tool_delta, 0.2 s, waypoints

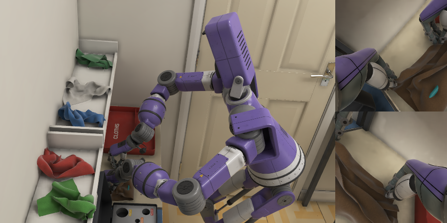R -113 1287 1306, -6 100 -1, -100 -6 -7, 0, tips 15 39 126, 21 55 127, 4 55 127, -13 54 122. L -125 1255 1129, -3 100 2, 92 4 -38, 0, tips 16 -38 125, 21 -52 126, 5 -50 126, -12 -47 122. Base. Camera 1305, 6 59 80, 100 -9 0

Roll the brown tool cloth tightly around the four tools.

R499497502501500500499t500504499i500492498m500492499r500494500 L500500500t501479492i499513495m500506497r500500500 B500500500
